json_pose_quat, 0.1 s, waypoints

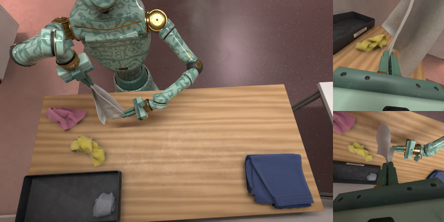R 480 -56 459, 8 13 -99, -39 92 9, 2. L 520 20 182, 16 -95 -27, -99 -17 0, 4. Base. Camera 882 211 1108, -36 3 -93, 10 99 0
{"right": {"position": [0.480, -0.056, 0.459], "rotation": [0.052, -0.197, 0.977, 0.055], "gripper": 0.002}, "left": {"position": [0.520, 0.020, 0.182], "rotation": [0.391, 0.609, -0.512, 0.463], "gripper": 0.004}, "base": [0.000, 0.000, 0.000]}

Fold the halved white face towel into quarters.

{"right": {"position": [0.481, -0.052, 0.461], "rotation": [0.062, -0.269, 0.955, 0.105], "gripper": 0.001}, "left": {"position": [0.518, 0.047, 0.192], "rotation": [0.377, 0.619, -0.538, 0.430], "gripper": 0.006}}
